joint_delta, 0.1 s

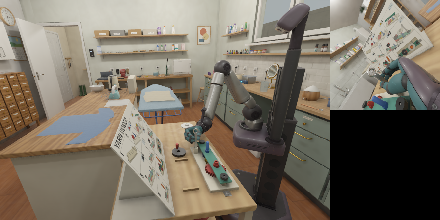R joints -19 36 27 122 133 64 -84, 305 464 91, -50 87 2, 87 50 3, 6, tips 14 37 124, 22 58 126, 6 57 125, -10 43 56, -22 42 50. Torso joints 498. Base. Camera 132 1104 469, 43 -84 -33, -90 -44 -4

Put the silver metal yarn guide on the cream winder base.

R497501497501499484502494t498530486i498482492m500488494r500500500l501499500 B500500500
